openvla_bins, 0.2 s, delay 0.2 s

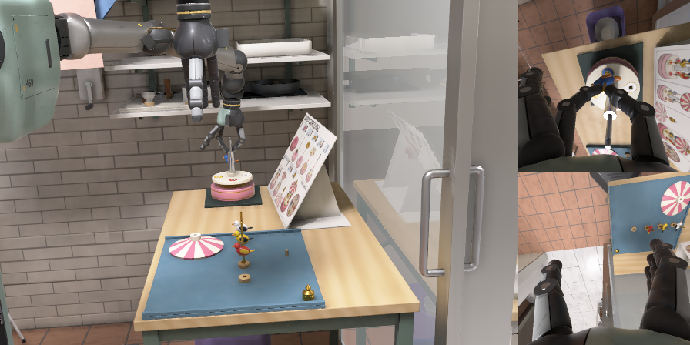R -104 -120 995, 4 96 27, -2 -27 96, 126, tips 0 -75 145, 23 74 147, 0 74 147, -23 74 147. L -99 -81 1904, -6 93 36, 98 13 -17, 2, tips 0 11 145, 23 -90 139, 0 -9 147, -23 -89 139. Base. Camera 591, -4 -96 -27

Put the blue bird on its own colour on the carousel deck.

128 128 128 128 128 128 255 128 128 128 128 128 128 128 128 128 128 128 128 127 127 128 129 123 128 0 128 128 128 128 128 128 128 128 128 128 128 128 128 128 128
